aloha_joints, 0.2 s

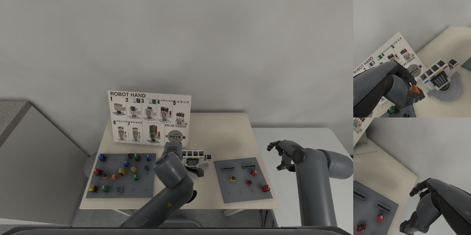R joints -24 13 16 122 28 -67 -13, 390 -421 173, -1 1 -100, 100 -1 -1, 46, tips 17 4 124, 27 89 125, 6 44 74, -13 40 66. L joints -11 11 -56 118 -31 -78 52, 377 0 189, 1 0 -100, -100 2 -1, 18, tips 17 -31 123, 25 -65 125, 6 -65 124, -13 -41 57. Torso joints 853. Base. Head 0 53. Camera 124 -2 801, 61 0 -79, 0 -100 0
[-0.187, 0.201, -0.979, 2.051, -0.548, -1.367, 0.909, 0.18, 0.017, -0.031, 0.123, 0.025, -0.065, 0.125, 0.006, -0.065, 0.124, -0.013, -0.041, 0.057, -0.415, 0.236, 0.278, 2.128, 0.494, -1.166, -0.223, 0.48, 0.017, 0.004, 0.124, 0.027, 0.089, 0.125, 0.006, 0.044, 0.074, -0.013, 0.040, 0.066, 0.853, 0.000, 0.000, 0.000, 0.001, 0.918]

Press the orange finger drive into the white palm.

[0.067, 0.143, -1.095, 1.945, -0.455, -1.528, 1.053, 0.03, 0.018, -0.041, 0.120, 0.024, -0.060, 0.123, 0.006, -0.060, 0.122, -0.013, -0.041, 0.058, -0.417, 0.236, 0.280, 2.128, 0.498, -1.165, -0.225, 0.48, 0.017, 0.003, 0.124, 0.028, 0.089, 0.125, 0.006, 0.044, 0.075, -0.013, 0.040, 0.066, 0.853, 0.000, 0.000, 0.000, 0.001, 0.918]
